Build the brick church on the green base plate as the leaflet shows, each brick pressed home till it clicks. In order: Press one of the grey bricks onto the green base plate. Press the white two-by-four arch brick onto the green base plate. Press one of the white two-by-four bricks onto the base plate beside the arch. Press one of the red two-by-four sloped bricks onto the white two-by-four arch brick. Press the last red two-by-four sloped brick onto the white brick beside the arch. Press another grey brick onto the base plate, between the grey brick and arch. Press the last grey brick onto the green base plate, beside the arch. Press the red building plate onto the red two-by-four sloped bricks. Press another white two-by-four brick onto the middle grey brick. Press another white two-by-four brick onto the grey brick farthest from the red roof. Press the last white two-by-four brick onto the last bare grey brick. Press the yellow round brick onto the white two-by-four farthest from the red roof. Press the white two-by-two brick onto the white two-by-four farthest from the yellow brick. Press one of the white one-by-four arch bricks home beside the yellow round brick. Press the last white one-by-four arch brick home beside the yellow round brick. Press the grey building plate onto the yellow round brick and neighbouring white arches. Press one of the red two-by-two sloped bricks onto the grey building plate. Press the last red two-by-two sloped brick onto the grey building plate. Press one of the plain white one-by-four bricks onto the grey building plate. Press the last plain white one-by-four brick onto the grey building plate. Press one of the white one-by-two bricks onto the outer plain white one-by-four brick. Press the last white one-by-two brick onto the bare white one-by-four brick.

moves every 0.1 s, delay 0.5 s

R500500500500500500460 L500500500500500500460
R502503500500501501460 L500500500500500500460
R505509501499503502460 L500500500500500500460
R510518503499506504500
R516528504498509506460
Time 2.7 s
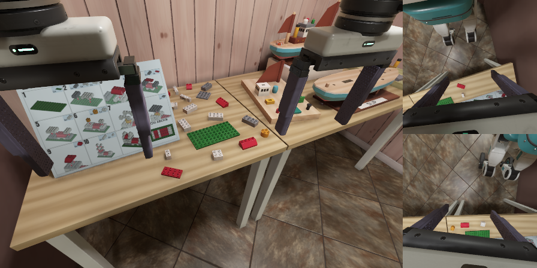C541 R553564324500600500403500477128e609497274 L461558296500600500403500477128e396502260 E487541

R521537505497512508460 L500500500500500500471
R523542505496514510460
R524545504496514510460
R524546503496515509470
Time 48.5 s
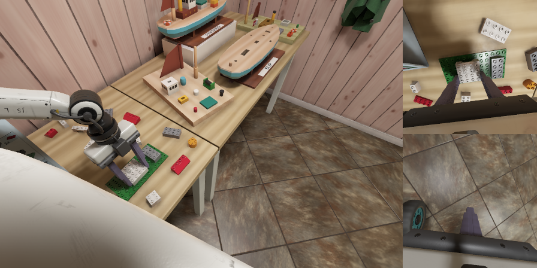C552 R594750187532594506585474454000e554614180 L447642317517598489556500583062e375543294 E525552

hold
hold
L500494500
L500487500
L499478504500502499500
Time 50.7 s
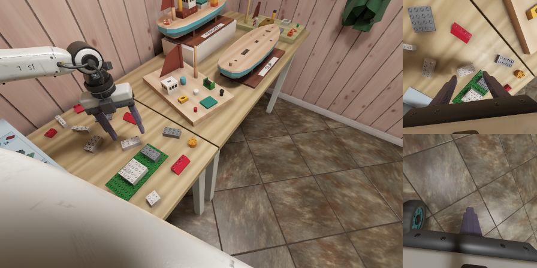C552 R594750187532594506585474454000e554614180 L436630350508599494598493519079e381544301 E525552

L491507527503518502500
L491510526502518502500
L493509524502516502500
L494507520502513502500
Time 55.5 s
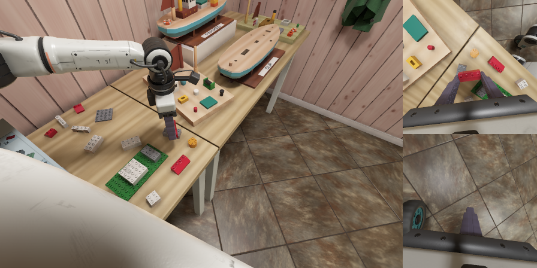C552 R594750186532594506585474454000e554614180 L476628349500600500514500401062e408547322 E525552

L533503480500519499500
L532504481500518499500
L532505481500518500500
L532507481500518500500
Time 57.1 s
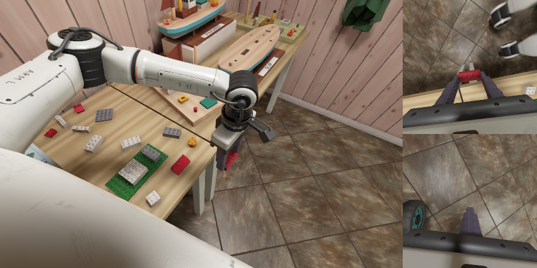C552 R594750187532594506585474454000e554614180 L518632324500600500437500423062e444551329 E525552

R500500501 B500500541
B500500551
R500500501 L499500500 B500500559
B500500565
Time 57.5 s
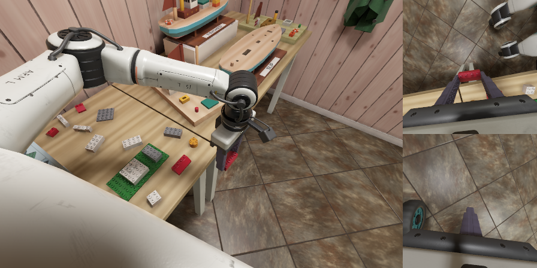C552 R594750186532594506585474454000e554614180 L518632324500600500437500423062e444551329 E525552

B500500571
R500500500 B500500574
B500500574
B500500573
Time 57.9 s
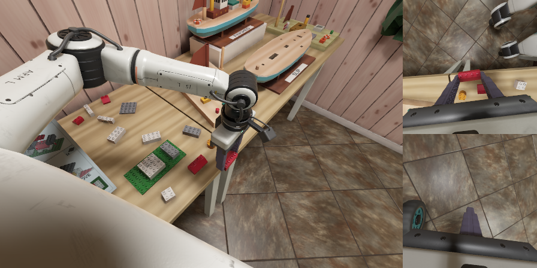C552 R594750187532594506585474454000e554614180 L518632324500600500437500423062e443551329 E525552

R500500500 B500500570
B500500565
B500500558
B500500550
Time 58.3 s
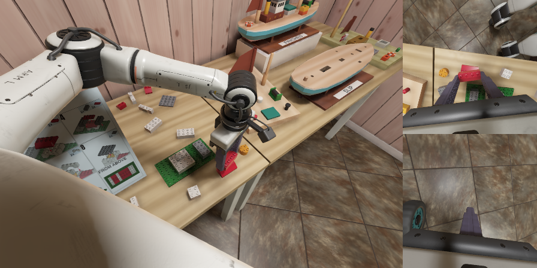C552 R594750187532594506585474454000e554614180 L517632324501600500437500422062e443551329 E525552

B500500540
B500500529
R500500499 B500500516
L501500500
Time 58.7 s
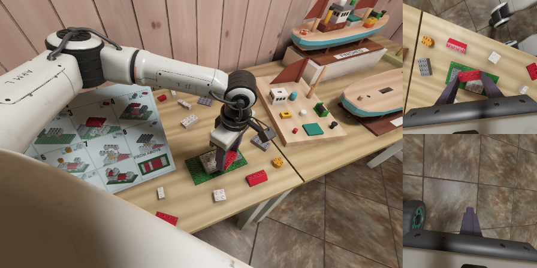C552 R595750187532594506585474454000e554614180 L517632324501600500437500423062e443551329 E525552

hold
hold
hold
L500500501500502500500
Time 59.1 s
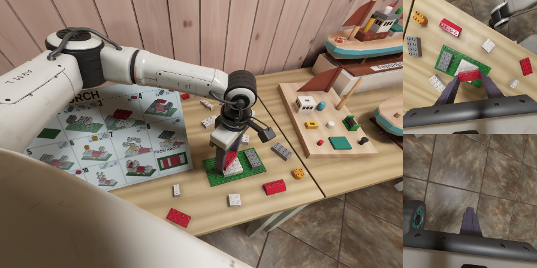C552 R594750187532594506585474454000e554614180 L518632324501600500437500423062e443551329 E525552

L501501501500505500500
L502502503500509500500
L502502504500513500500
L502502505500517500500
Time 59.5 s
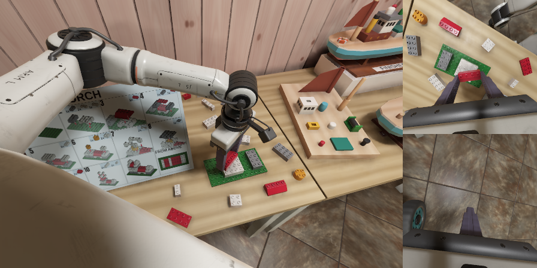C552 R594750187532594506585474454000e554614180 L518632324500600500437500423062e444551329 E525552

L503501505500518500500
L503501505500518500500
L503502506501519500500
L503503505501517500500
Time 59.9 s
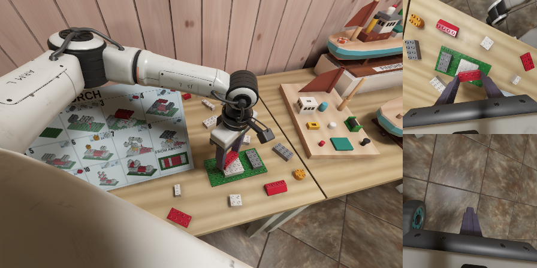C552 R594750187532594506585474454000e554614180 L518633325500600500427500432062e444551329 E525552

L503504504500514500500
L502503503500511500500
L501502502500507500500
hold
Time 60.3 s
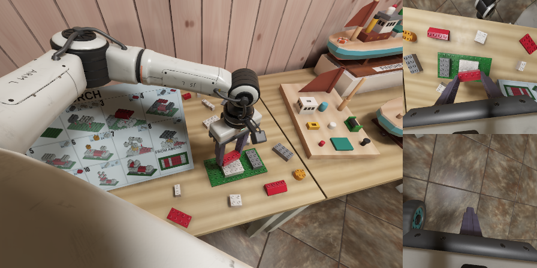C552 R594750187532594506585474454000e554614180 L520634327500600500410500456062e446551329 E525552

hold
hold
L500503499
L500507499
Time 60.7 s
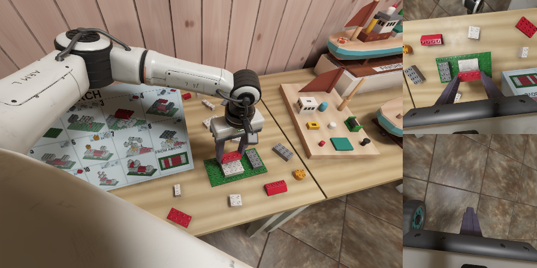C552 R594750187532594506585474454000e554614180 L521635329500600500404500472062e447551328 E525552

L500508500
L500506500
L500507500
L500510500
L499513500
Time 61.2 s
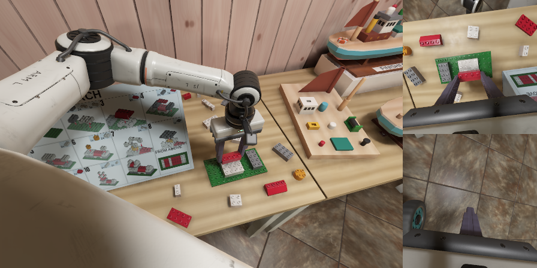C552 R594750187532594506585474454000e554614180 L521637329500600500404500472062e447552328 E525552

L499513500
hold
L499512499500500500510
L499509499
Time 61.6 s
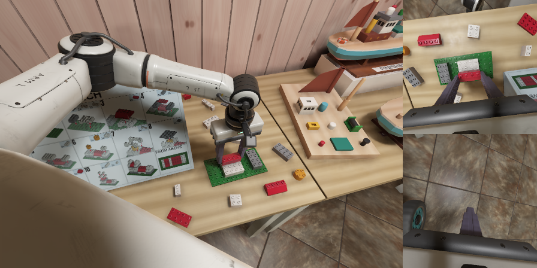C552 R595750187532594506585474454000e554614180 L521638329500600500404501472062e448553328 E525552

L499505499
L499504499
hold
L499503500
hold
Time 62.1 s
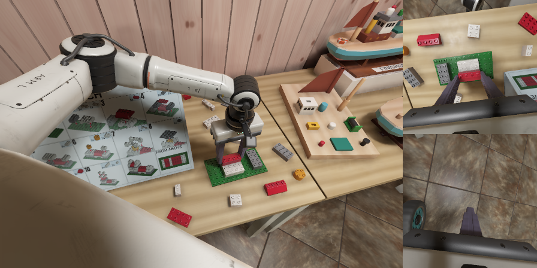C552 R595750187532594506585474454000e554614180 L521638329500600500404500472062e448553328 E525552

hold
hold
L500495500
L500488500
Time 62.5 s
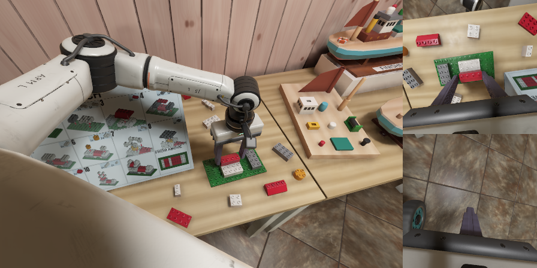C552 R594750187532594506585474454000e554614180 L521639328500600500404500472072e448553328 E525552

L501477499
L505471497500500500507
L518479488500501500500
L531491478
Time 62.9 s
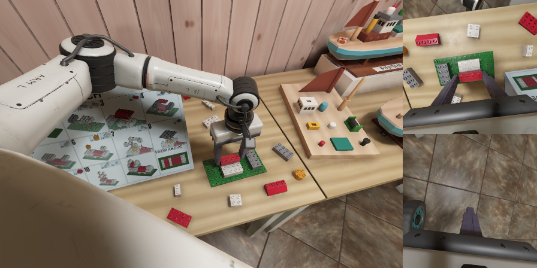C552 R594750187532594506585474454000e554614180 L521638328500600500404500472072e447553328 E525552

L539498474500501501500
L541501473500501500500
L540505473500502500500
L538509474
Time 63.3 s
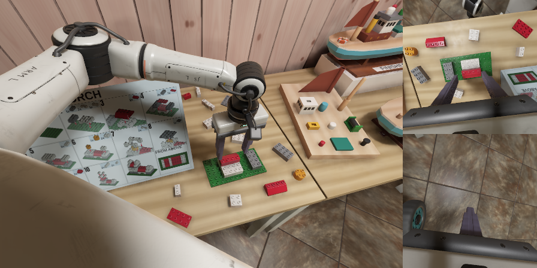C552 R595750187532594506585474454000e554614180 L524628326501600500404501473072e450548329 E525552

L533514478500501499500
L527517482500501499500
L518514488
L510508493
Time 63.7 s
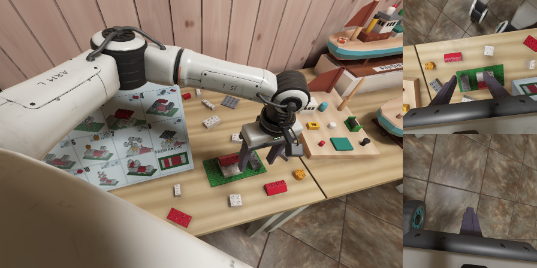C552 R595750187532594506585474454000e554614180 L542629314499600500403500475079e468550324 E525552

L504504498
hold
hold
hold
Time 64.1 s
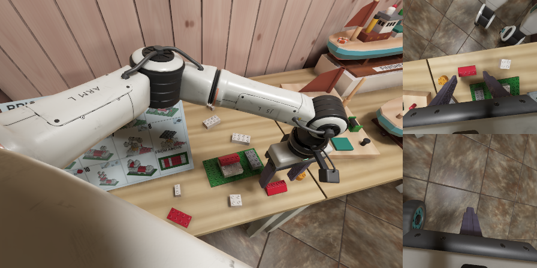C552 R594750187532594506585474454000e554614180 L553634306499600500403499476079e479553318 E525552

L500504499
L500509499500501500500
L500514499
L500517500
L500515500
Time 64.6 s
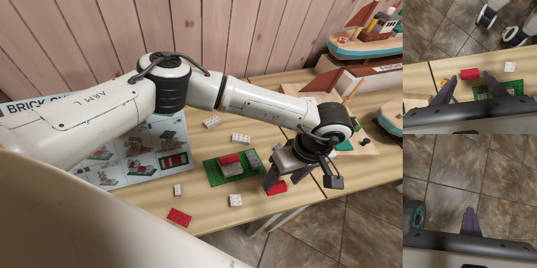C552 R594750187532594506585474454000e554614180 L555636305500600500403500476079e482555316 E525552

L500509500500500500460
L500505500500500500460
L500503500500500500460
hold
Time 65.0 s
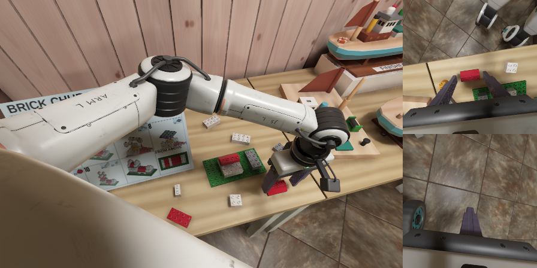C552 R594750187532594506585474454000e554614180 L555641305500600500403500477079e482557315 E525552

hold
hold
hold
hold
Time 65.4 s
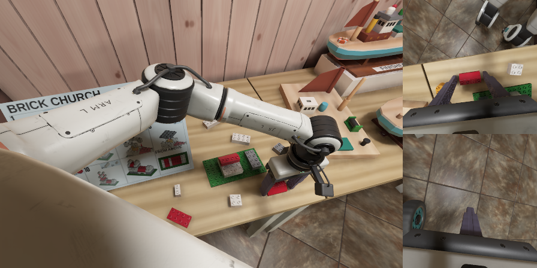C552 R594750187532594506585474454000e554614180 L555645305500600500403500477079e483559314 E525552

L500500500500500500460
L500500500500500500490
L500500500500500500490
L500500500500500500490
hold
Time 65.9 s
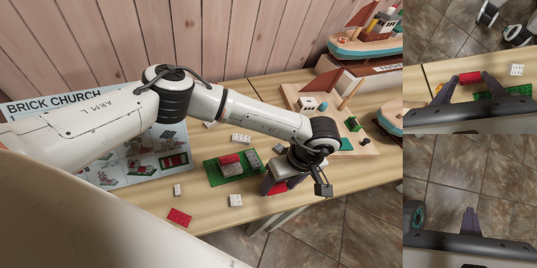C552 R594750187532594506585474454000e554614180 L555645305500600500403500477078e483559314 E525552

hold
L500494500
L499486501
L497475501
L493467503
L478472510500499500500
L462482517499498500500
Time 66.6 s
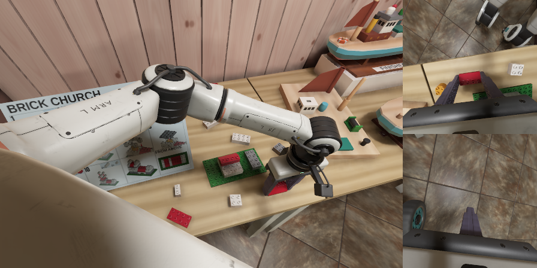C552 R594750187532594506585474454000e554614180 L555644305500600500403500477062e483558314 E525552

L454488520499498500500
L454490520500498501500
L458497519500498501500
L464505516
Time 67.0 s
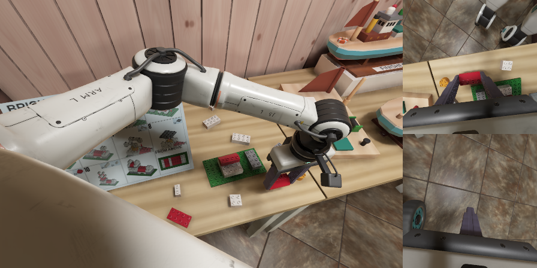C552 R594750187532594506585474454000e554614180 L552633306500600500403501477062e480553317 E525552

L474508511499499501500
L485506506
L493503503
hold
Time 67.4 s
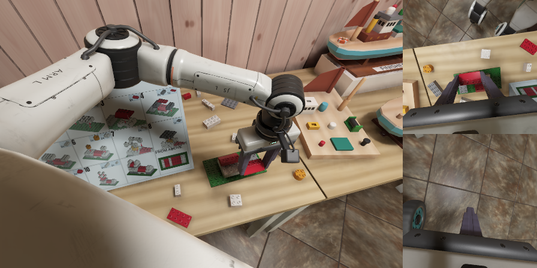C552 R594750187532594506585474454000e554614180 L530628316501600500404501473062e456549328 E525552

hold
hold
L501505499
L500510499
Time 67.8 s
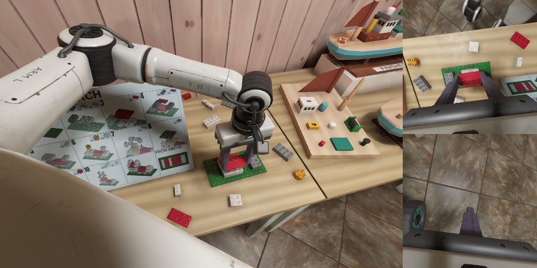C552 R594750187532594506585474454000e554614180 L523630319500600499404500472062e449550329 E525552

L500514500
L500515501
L500513501501500500500
L500509500
L500508499
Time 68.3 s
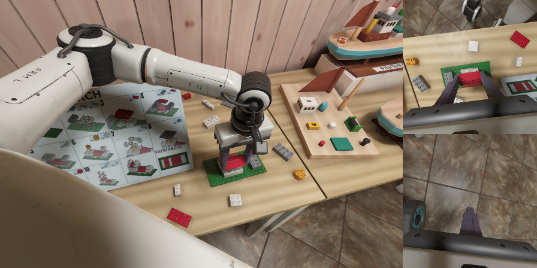C552 R594750187532594506585474454000e554614180 L523632319500600499404500472062e449551328 E525552

L500509499
L500512499499500500500
L500512499
L499513499
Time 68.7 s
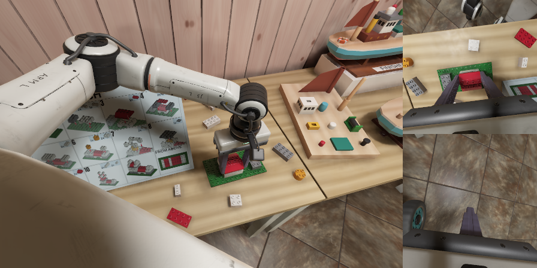C552 R594750187532594506585474454000e554614180 L522637319500600500404500472062e450553328 E525552

L499512499500500500510
L499508499
L499504500
hold
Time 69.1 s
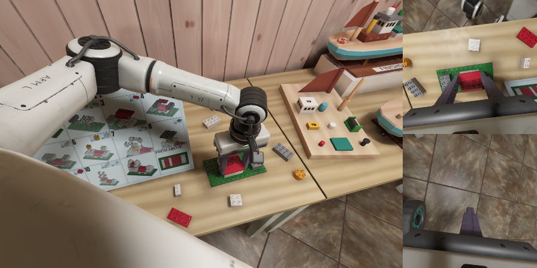C552 R595750187532594506585474454000e554614180 L523639320500600500404500472062e450554328 E525552

L500501500
hold
hold
hold
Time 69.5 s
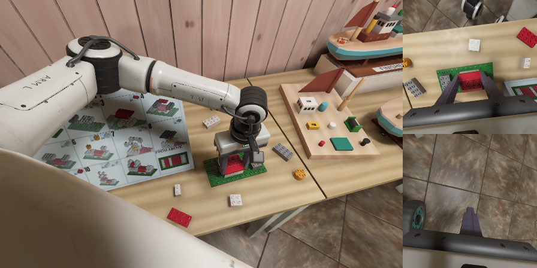C552 R595750187532594506585474454000e554614180 L523638320500600500404500472068e450554328 E525552

hold
L500494500
L500486501
L499474505
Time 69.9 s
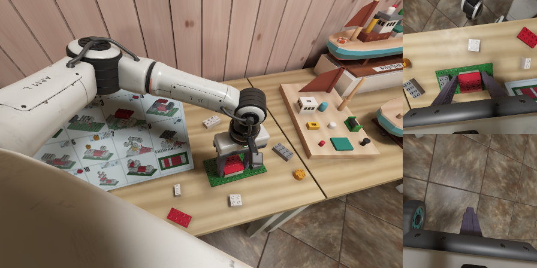C552 R594750187532594506585474454000e554614180 L522639319500600500404500472072e450554328 E525552

L497466511500500500507
L493465525
L489469538500501501500
L488474545501502500500
L487478547
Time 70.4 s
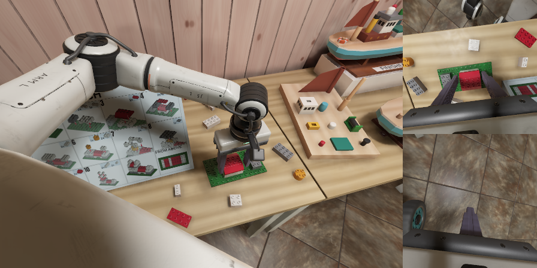C552 R594750187532594506585474454000e554614180 L522633320500600500404500472072e449551328 E525552

L485480549501501500500
L485481549502501501500
L481482548502501501500
L477484546502502500500
